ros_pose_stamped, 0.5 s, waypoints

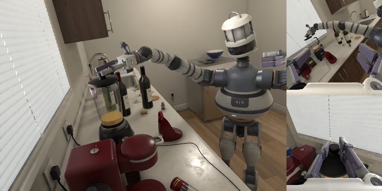R 685 -433 1307, 94 -31 -12, -31 -95 0, 27. L 266 98 1249, 11 -99 -7, -90 -7 -43, 120. Camera 1193 120 1451, -76 -55 -35, -54 83 -15
right_pose: {position: {x: 0.6846, y: -0.4326, z: 1.3071}, orientation: {x: 0.739, y: -0.120, z: 0.655, w: 0.104}}
right_gripper: {position: 0.0272}
left_pose: {position: {x: 0.2659, y: 0.0983, z: 1.2493}, orientation: {x: 0.422, y: -0.597, z: 0.596, w: 0.332}}
left_gripper: {position: 0.1200}

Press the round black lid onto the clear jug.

right_pose: {position: {x: 0.6847, y: -0.4326, z: 1.2854}, orientation: {x: 0.740, y: -0.117, z: 0.653, w: 0.106}}
right_gripper: {position: 0.0000}
left_pose: {position: {x: 0.2659, y: 0.0981, z: 1.2492}, orientation: {x: 0.422, y: -0.597, z: 0.596, w: 0.332}}
